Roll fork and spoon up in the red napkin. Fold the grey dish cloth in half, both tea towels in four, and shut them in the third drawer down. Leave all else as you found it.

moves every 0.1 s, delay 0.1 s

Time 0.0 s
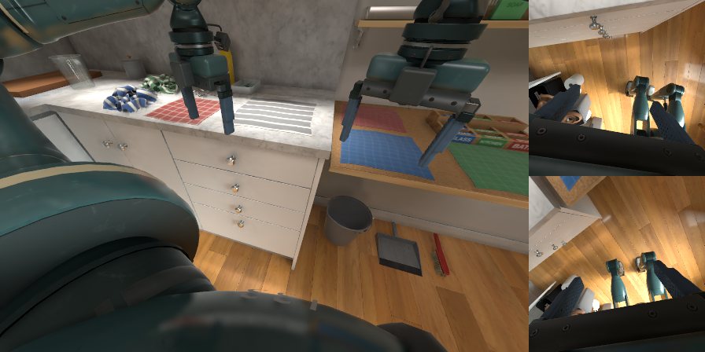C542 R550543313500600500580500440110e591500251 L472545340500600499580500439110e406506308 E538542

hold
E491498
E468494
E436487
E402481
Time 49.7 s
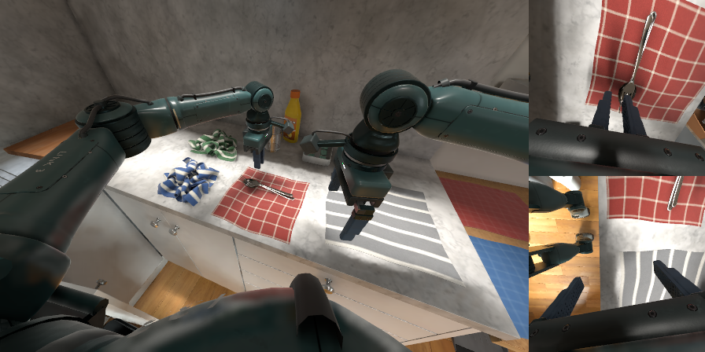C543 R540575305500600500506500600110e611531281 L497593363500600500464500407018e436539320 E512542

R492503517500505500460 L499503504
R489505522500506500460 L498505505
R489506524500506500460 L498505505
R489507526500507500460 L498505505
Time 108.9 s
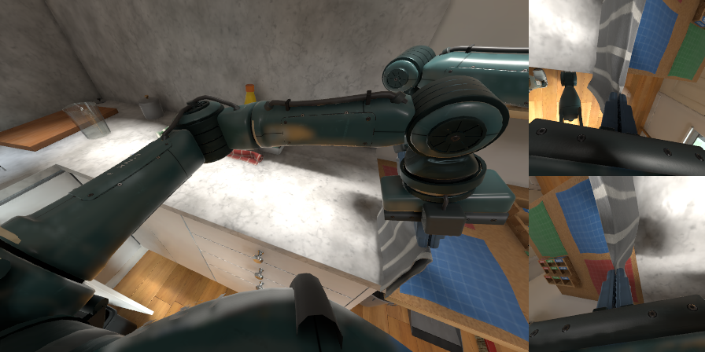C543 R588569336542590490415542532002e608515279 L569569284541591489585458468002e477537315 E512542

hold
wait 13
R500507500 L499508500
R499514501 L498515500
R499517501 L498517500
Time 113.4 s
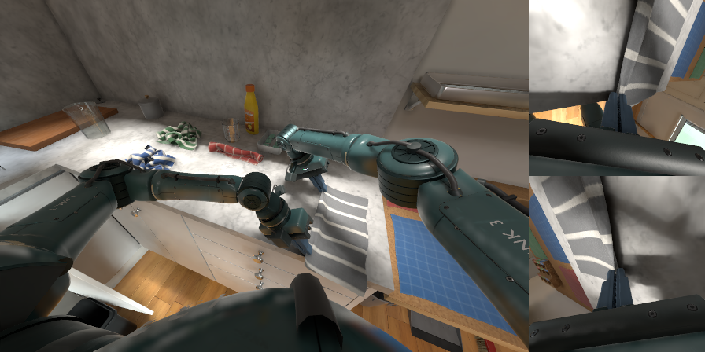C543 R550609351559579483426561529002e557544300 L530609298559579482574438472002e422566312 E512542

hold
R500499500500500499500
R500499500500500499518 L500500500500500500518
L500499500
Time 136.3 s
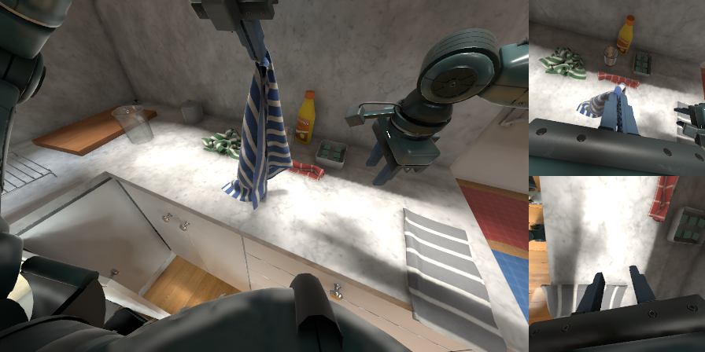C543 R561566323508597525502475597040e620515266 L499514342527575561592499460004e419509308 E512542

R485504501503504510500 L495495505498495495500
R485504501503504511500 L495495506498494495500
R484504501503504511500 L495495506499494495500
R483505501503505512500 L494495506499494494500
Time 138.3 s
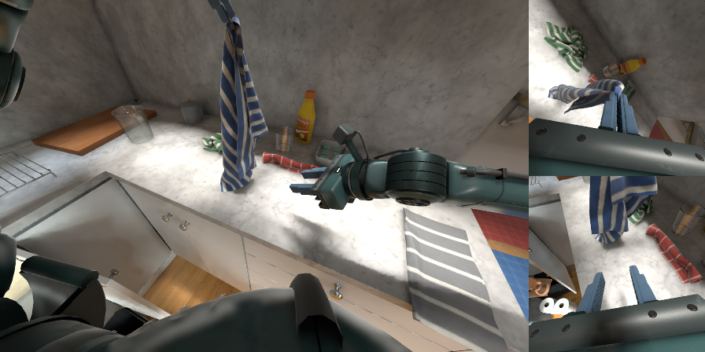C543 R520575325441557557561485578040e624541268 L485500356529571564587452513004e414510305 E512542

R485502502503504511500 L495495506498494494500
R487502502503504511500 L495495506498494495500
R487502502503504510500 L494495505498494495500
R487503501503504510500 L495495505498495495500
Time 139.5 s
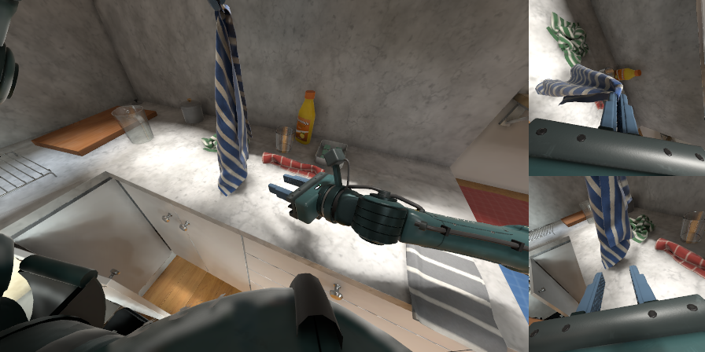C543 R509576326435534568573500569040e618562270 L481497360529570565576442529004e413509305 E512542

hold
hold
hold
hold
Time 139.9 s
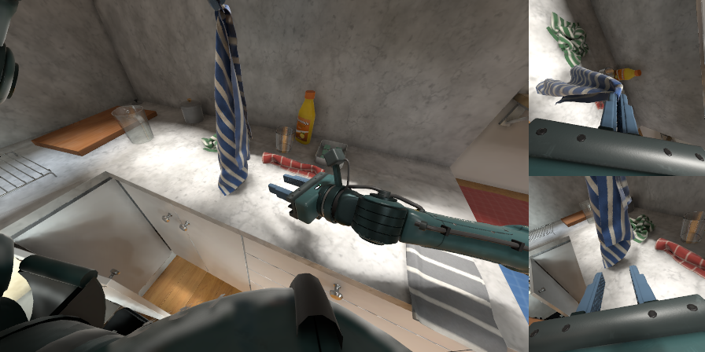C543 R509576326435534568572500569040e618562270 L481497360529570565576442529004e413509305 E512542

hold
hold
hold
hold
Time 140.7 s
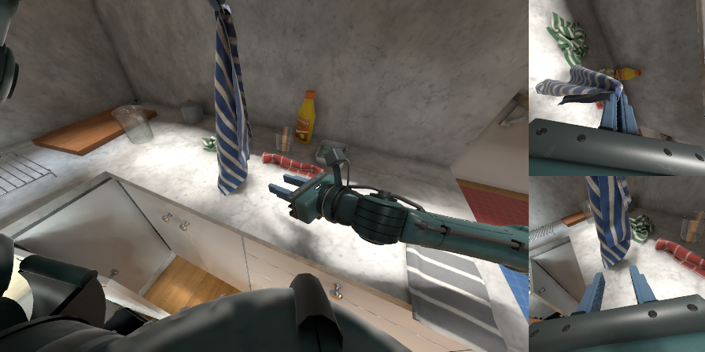C543 R509576326435534568573500569040e618562270 L481497360529570565576442529004e413509305 E512542

hold
hold
hold
hold
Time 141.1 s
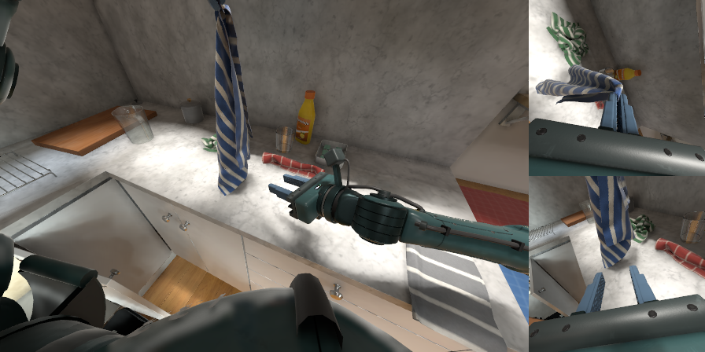C543 R509576326435534568573500569040e618562270 L481497360529570565576442529004e413509305 E512542

hold
hold
hold
hold
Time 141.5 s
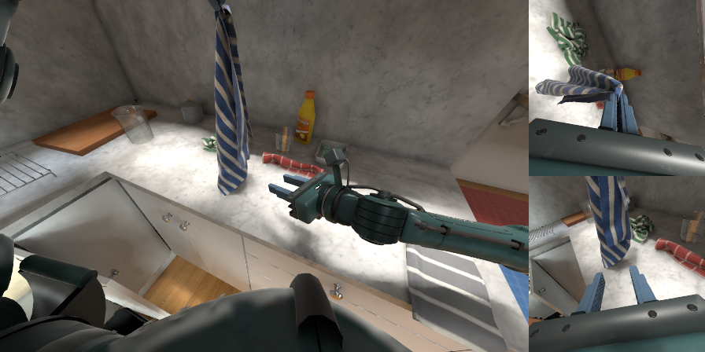C543 R509576326435534568572500569040e618562270 L481497360529570565576442529004e413509305 E512542

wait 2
R494501500501503500496
R487501501501507500500
R483501502501510501500
R483501503502511501500
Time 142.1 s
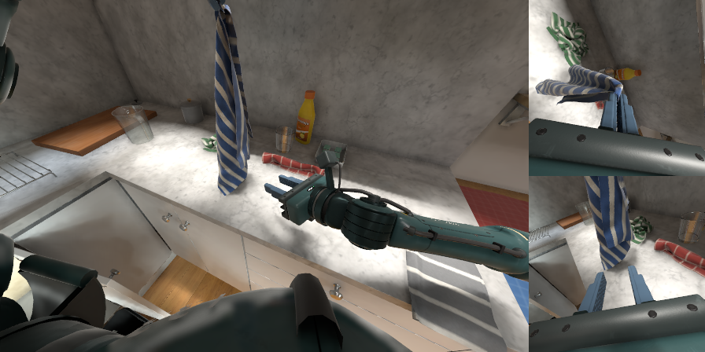C543 R505577326440533572577500564036e614566273 L481497360529570565576442529004e413509305 E512542

R483501505502513501500
R482501506502514501500
R481501508502516501500
R481502509503517501500e452516517
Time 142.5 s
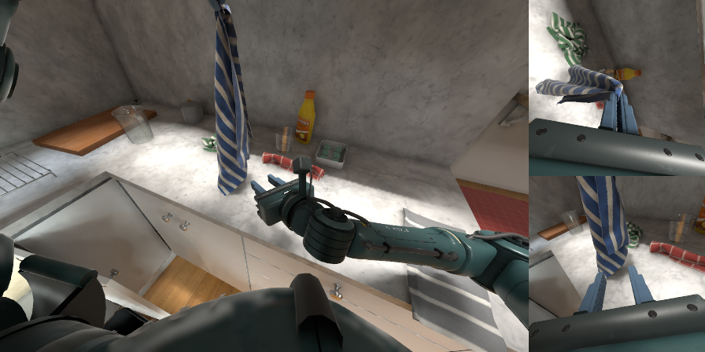C543 R497577328457530585589499545036e594577282 L481497360529570565576442529004e413509305 E512542

R482502510503518501500e451513515
R483503511503517501500e453510511
R485503513502512501500e464506508
R487503516500506500500
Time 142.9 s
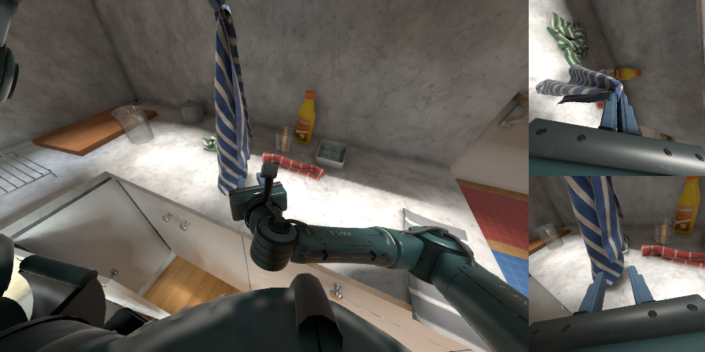C543 R490578332476526594597499525036e579581286 L481497360529570565576442529004e413509305 E512542

R491504520500503500500
R494503523
R497504523500501500500
R498503522
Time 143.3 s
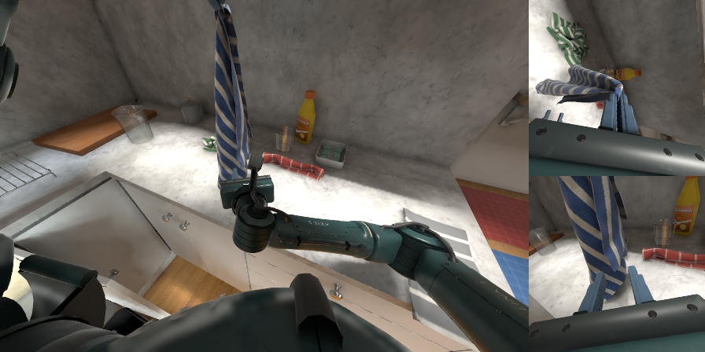C543 R486579341480526595598499520036e571581288 L481496360529570565576442529004e413509305 E512542

R499503521500501500500e497494504
R500502518500501500500
R501501511
hold
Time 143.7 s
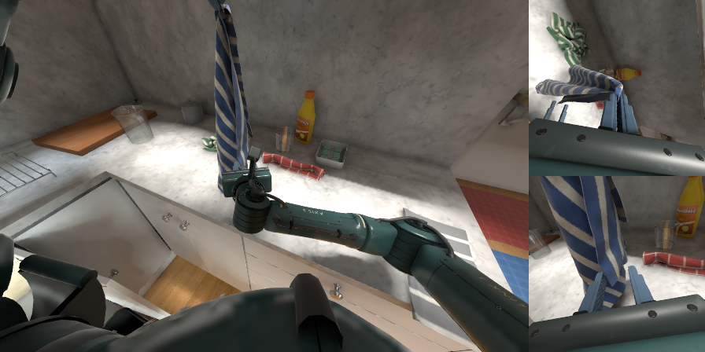C543 R486580349482526595598499519036e570579289 L481496360529570565576442529004e413509305 E512542

hold
R500500500
R500500500500500500493
hold
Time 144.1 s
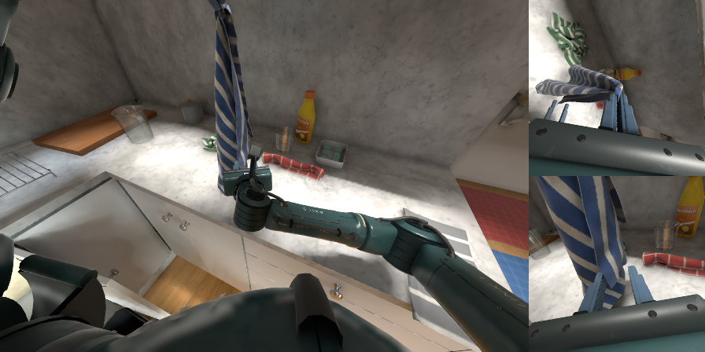C543 R486580350482526595598499519035e570579289 L481496360529570565576442529004e413509305 E512542

R500500500500500500493
hold
R500500500500500500493
hold
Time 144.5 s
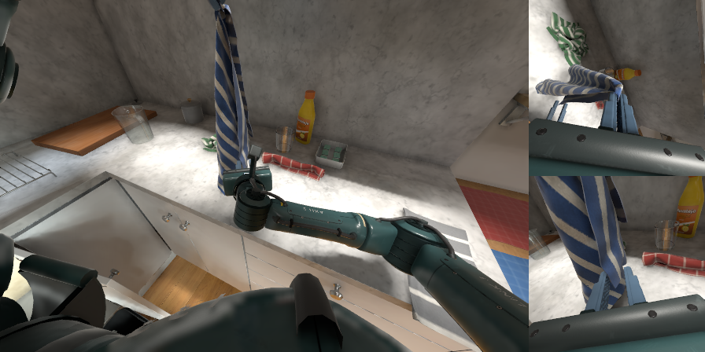C543 R486580350482526595598499519019e570579289 L481496360529570565576442529004e413509305 E512542

R500500500500500500493
hold
R500500500500500500497
hold
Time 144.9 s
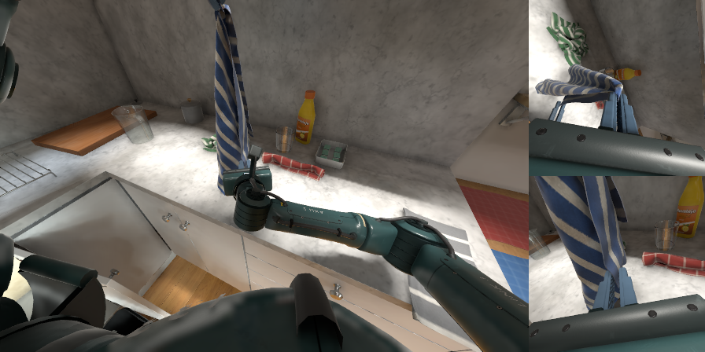C543 R486580350482526595598499519005e570579289 L481496360529570565576442529004e413509305 E512542

R500500500500500500497
hold
hold
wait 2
R509495493498500500500 L498501499500502502500
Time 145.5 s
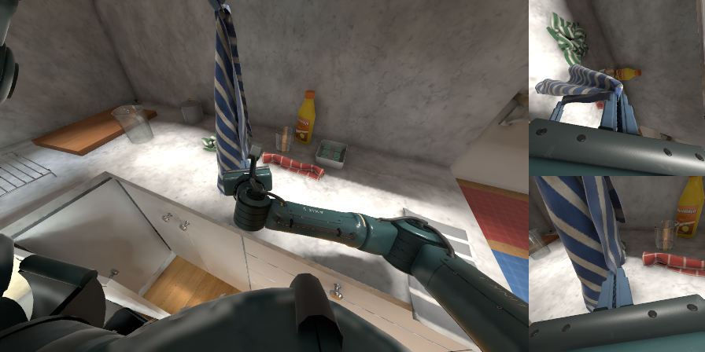C543 R486580350482526595598499519002e570579289 L481496360529570565576442529004e413509305 E512542

R519490486496500500500 L497502499501504504500
R525488483495499499500 L497502498501505505500
R525488484495499499500e523493498 L497503498501505505500
R524487484495499499500e522491498 L496503498501505505500
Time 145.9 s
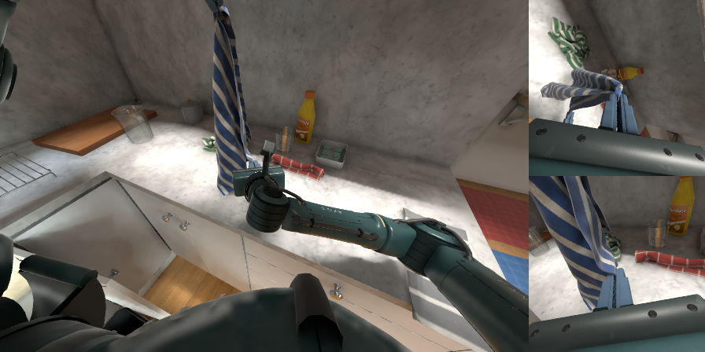C543 R495576344481532593598500520002e579578288 L479497360529571564581447523004e412510305 E512542

R524486483494499499500e520492497 L496503498501505505500
R524486483494500499500e519493497 L497503498501505505500
R524487484494500499500e519492497 L497504498501506505500
R523486485494499499500 L497505498501506506500
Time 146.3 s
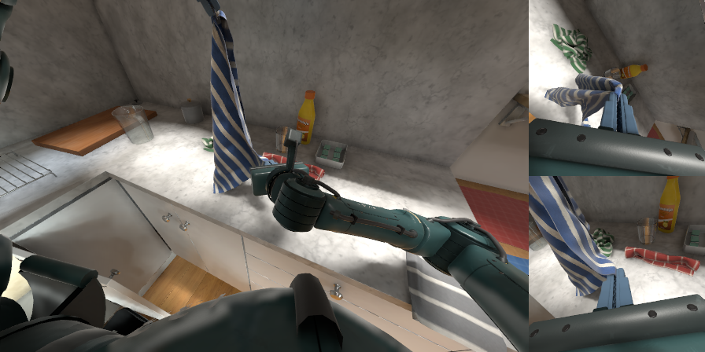C543 R504571337480539590598500521002e585575287 L478499359529572563586452516004e411510304 E512542

R523485486494499499500 L497505497502506506500
R522485486494499499500 L497505497502506506500
R520485488494499498500 L497504498501506506500
R519484490493497494500 L498505498501507506500
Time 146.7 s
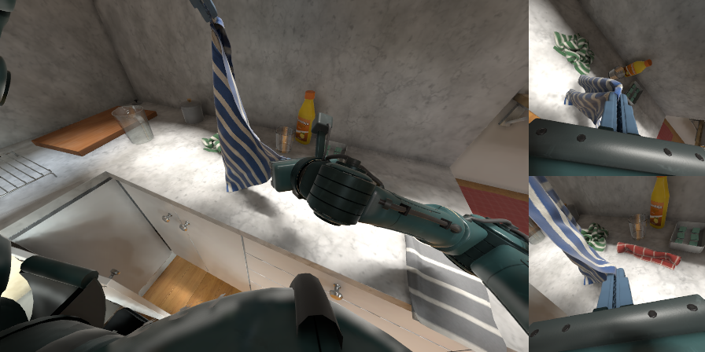C543 R514565331480547586597500523002e593572286 L477501358528573562591459507004e410511304 E512542

R519483490493496489500 L498506498502507507500
R520483490494495486500e511472504 L498506497502507507500
R519483490494494485500e514466503 L499506497502507506500
R520482490494494485500e516460501 L499506497502508506500
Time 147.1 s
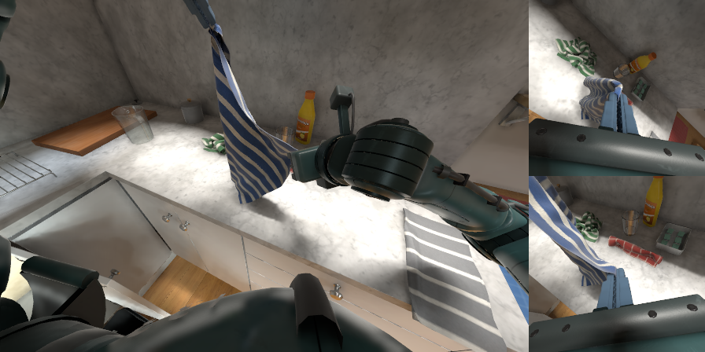C543 R523558327483558580595487530002e598563287 L476503357527575561595468497004e409512304 E512542

R520482490494494485500e516458498 L499506497502508506500
R520482490494494485500e515458495 L499507497501507506500
R519482491494494485500e513459494 L499507497501507506500
R518482491494494485500e510461492 L499508497502508507500
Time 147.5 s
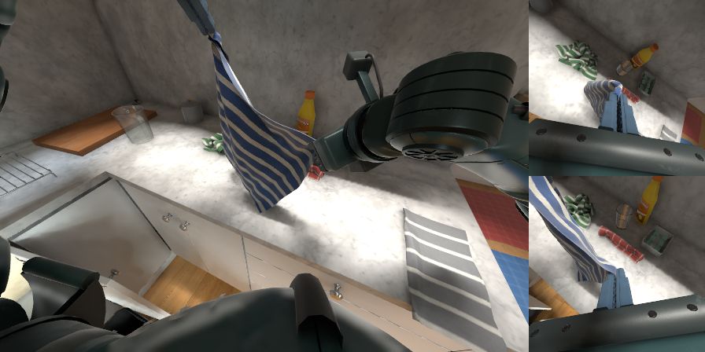C543 R531550323490567573586469540002e605546286 L476506355527576559596477486004e407513303 E512542

R518482491493494485500e509461490 L499508498502508507500
R517482492494495486500e508464489 L500508498502508506500
R516482493494495486500e506464488 L500508497502507506500
R515483493494495486500e504467488 L500508497502507506500
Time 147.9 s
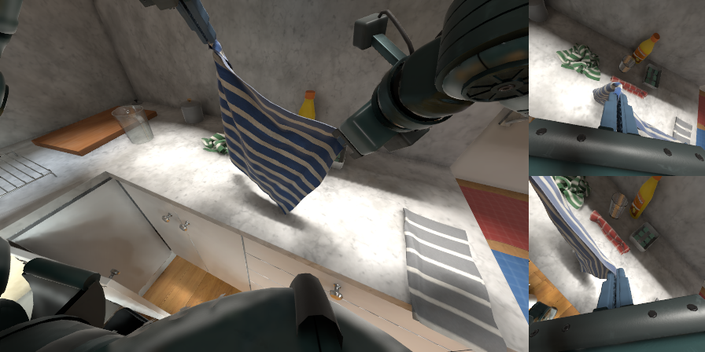C543 R539542320500574567574455550002e609530282 L476509354527577558595486474004e406515303 E512542

R514482494494494486500e503469487 L500508497501507506500
R513483495495494486500e501470487 L500508497501507505500
R512484496495495487500e500473488 L500508498502506505500
R511484497495496488500e498474488 L500507498502506505500
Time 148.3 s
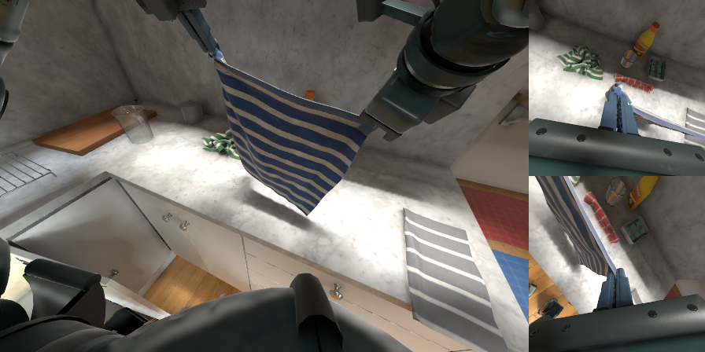C543 R545534318512579561558445560002e611513275 L476513353527577557593496463004e405517303 E512542

R509484498495495488500e497475488 L500508498501506505500
R508484498496495488500e496475488 L500508498501506505500
R507485498496496489500e495476489 L501507498502506505500
R507485499496496489500e493478489 L501507498502506505500
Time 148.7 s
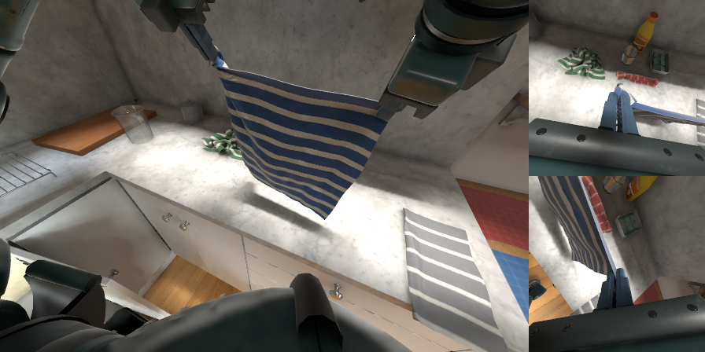C543 R549528317520579557545441567002e609505271 L476516352526578556590502456004e404518302 E512542

R506486500495496489500e492479489 L501508498501506505500
R505486501495496489500e491479489 L501508498501505505500
R504486501496496490500e491480490 L501507498501504504500
R503491500498497494500e495488494 L500504499501503502500
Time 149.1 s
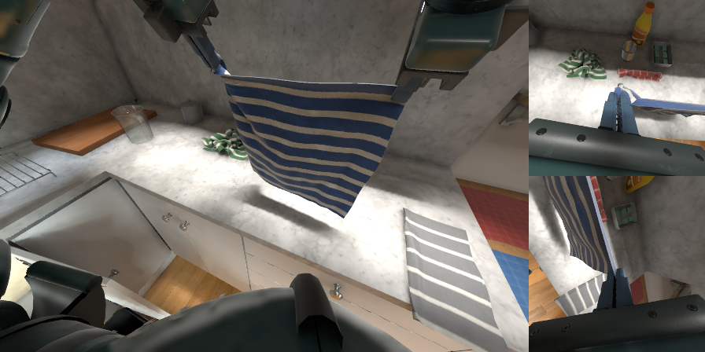C543 R551522317530579553531439573002e606496267 L476519351525579556585509449004e403519302 E512542

L500501500
hold
hold
hold
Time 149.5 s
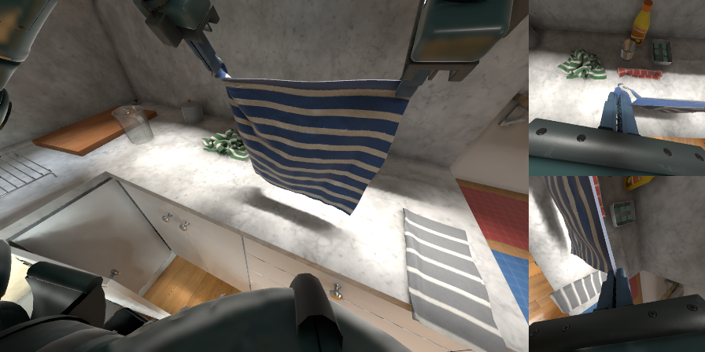C543 R552521317531579553528439574002e605493265 L477520351526579556584510447004e403519302 E512542

hold
hold
hold
hold
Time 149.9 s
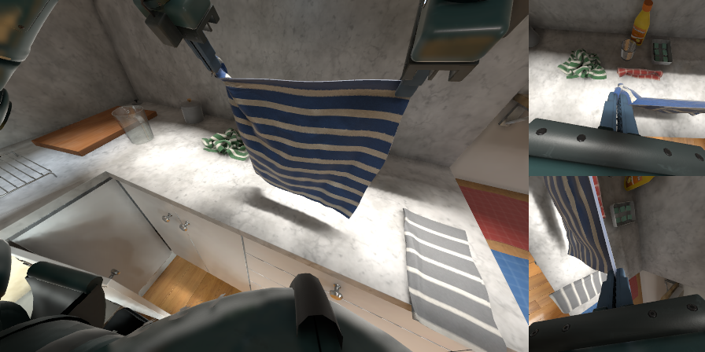C543 R552521317531579553528439574002e605493265 L477520351526579556584510447004e403519302 E512542

hold
hold
hold
hold
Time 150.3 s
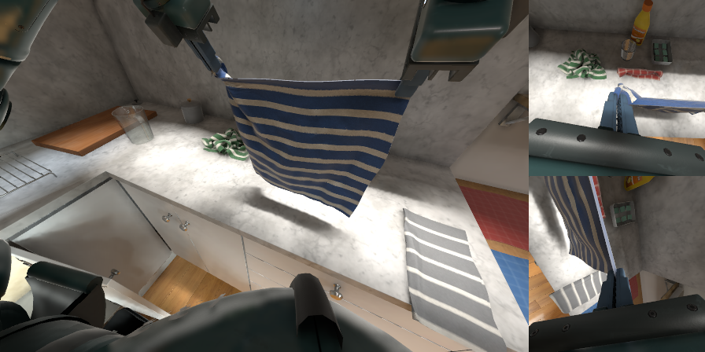C543 R552521317531579553528439574002e605493265 L477520351526579556584510447004e403519302 E512542

hold
R495494503501500499500e493492497 L496511502500501499500
R490488507502500498500e486484494 L492522504501501498500
R486485509503500498500e483480493 L489528505501501497500
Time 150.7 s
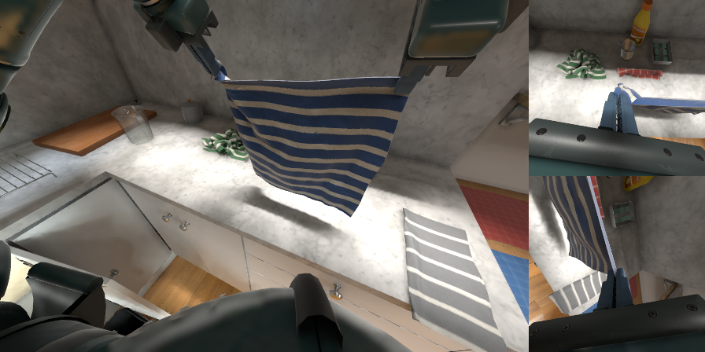C543 R550519318532578554528438573002e604492265 L476523352527579556584509446004e402520302 E512542

R486484509503499498500e482481493 L490529504501502497500
R486483510504499498500e481485497 L492531504501502496500
R484481511504500498500e480489502 L493532504501502496500
R481479513505500498500e477490505 L493531503501502495500
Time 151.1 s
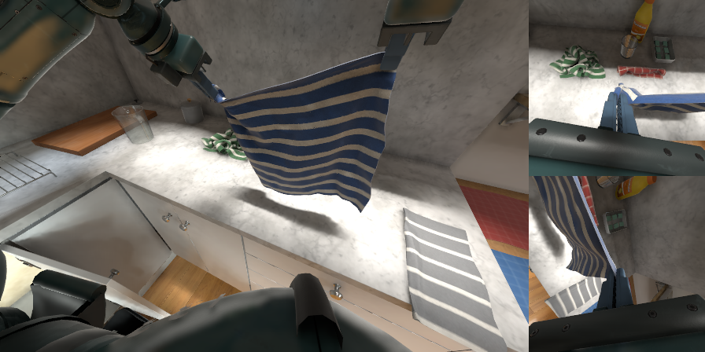C543 R544512322533575558526434570002e596484263 L472535353533576556583505445004e394529297 E512542

R479478513505499498500e475490505 L496530502501504495500
R477478514505499497500 L501528500502509494500
R476477515505499497500 L504526499503513494500
R475477516506499497500 L507524497504516493500
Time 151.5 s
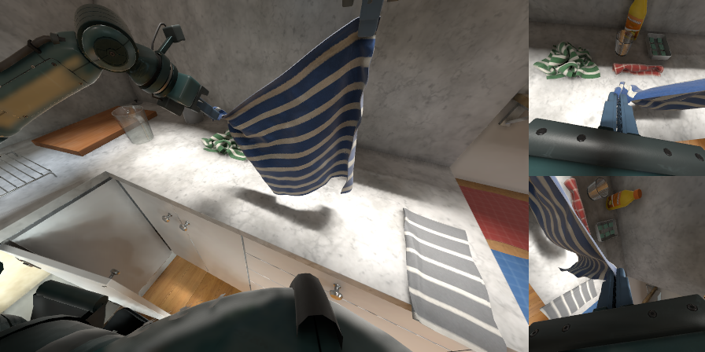C543 R533502328536569563523428566002e582479265 L472549354546570554576500435004e386538289 E512542

R475477516506499498500 L510522496505517493500
R476478515506499498500 L513519494505517494500
R476479514505499498500 L514517493505516494500
R478482513505500498500 L515514493504514494500
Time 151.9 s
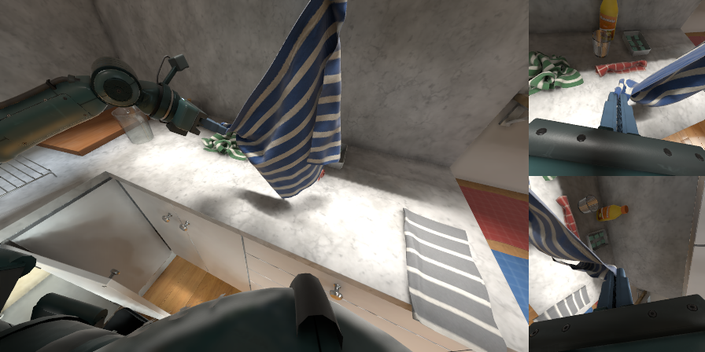C543 R523493335537563568520423561002e569478267 L477557351565561545558499419004e382542284 E512542

R479484513505500498500 L515511492504513495500
R481485512504499498500e474498499 L516508492504512496504
R483486510504499498500 L516506492503511496500
R485488508504500498500 L516504492502510496500
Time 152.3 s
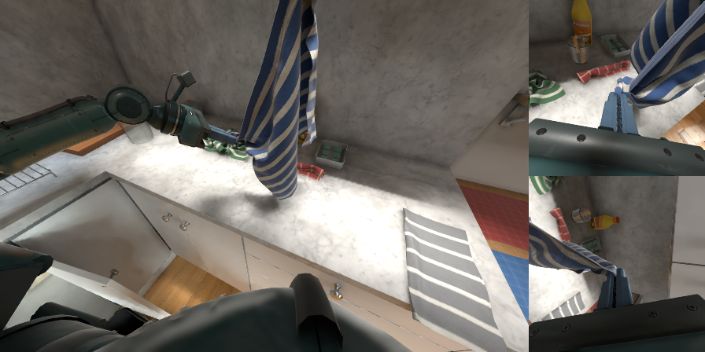C543 R515487339538559571518420557002e560477267 L483561349575555537545500410004e382545283 E512542

R487490508503500499500 L515503493502508497500
R492493505 L509502496502505498500
R497497502
hold
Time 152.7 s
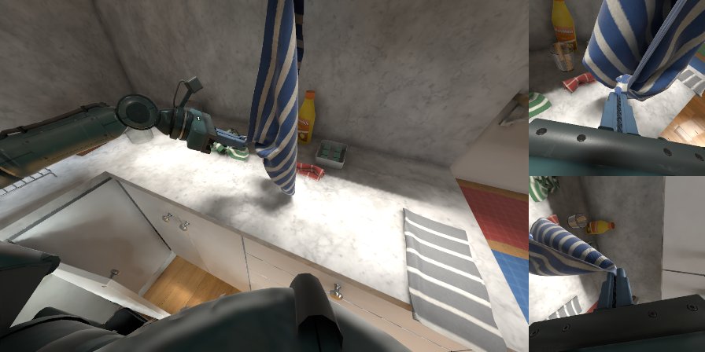C543 R511484342539556573517418554002e552478267 L488561346581550531535501406004e383547285 E512542

hold
hold
hold
L500501500499500501532
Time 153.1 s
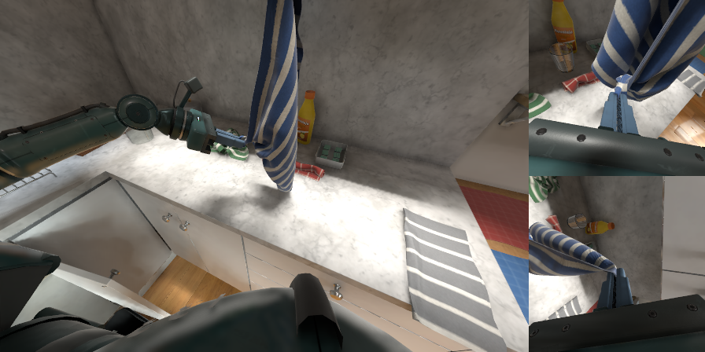C543 R510484342539556573517418554002e552478267 L488561346581550531535501406004e383547285 E512542

hold
hold
hold
hold
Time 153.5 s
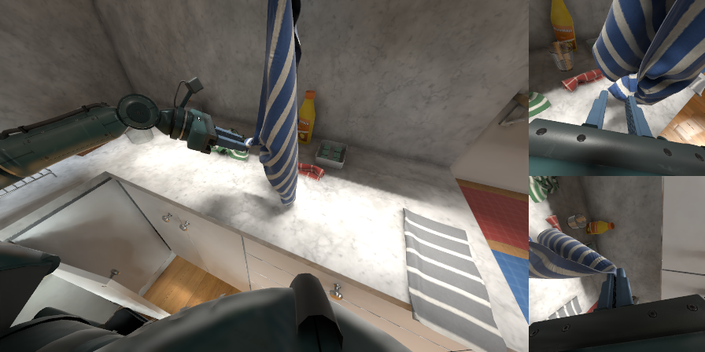C543 R511484342539556573517418554002e552478267 L488562346581551531535500406033e384547285 E512542

hold
hold
hold
hold
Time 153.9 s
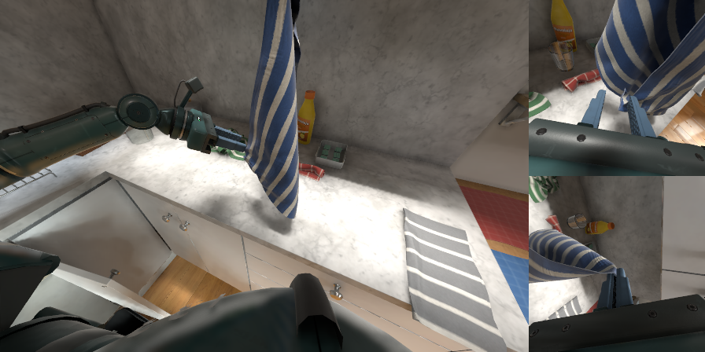C543 R511484342539556573517418554002e552478267 L488562346581551531535500406036e384547285 E512542

hold
hold
hold
hold
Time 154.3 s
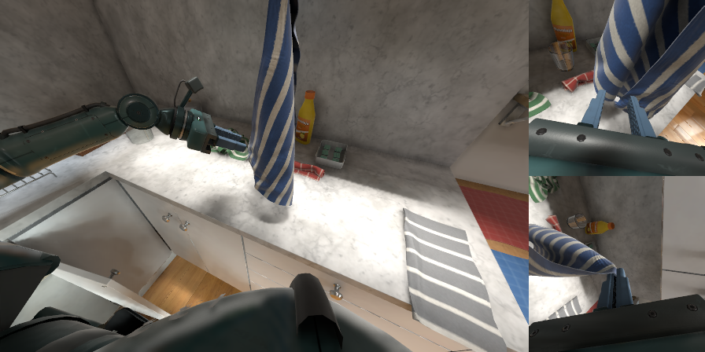C543 R511484342539556573517418554002e552478267 L488562346581551531535500406036e384547285 E512542

hold
L494503498501500498500
L488506496501501497500
L480508495501502495500
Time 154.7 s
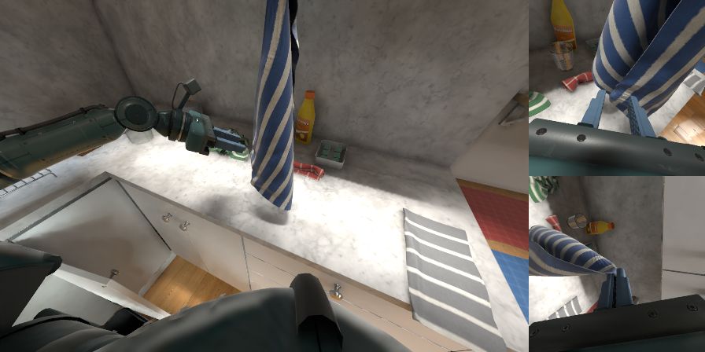C543 R511484342539556573517418554002e552478267 L485563345582549531535500406036e382547282 E512542

L475511493502503494500
R500500500501500499500 L469515491502503493500
L466515489502503492500
L467514491503503493500
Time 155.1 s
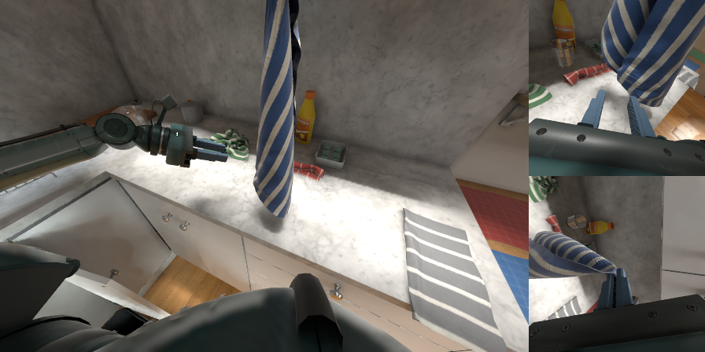C543 R510484342539555574516417554002e552478267 L473568342588539528531499405036e375545269 E512542

L472512492503503493500
L478510494502503494500
L485507495501502496500
L492503497
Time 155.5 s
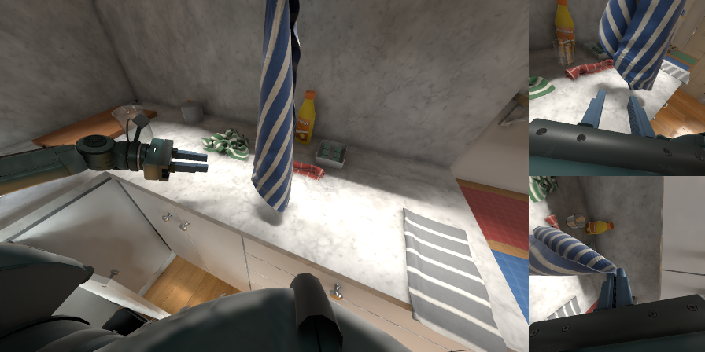C543 R511484342539555574516417554002e552478267 L463573339591531527528500404036e373541262 E512542

hold
L500500500
hold
hold
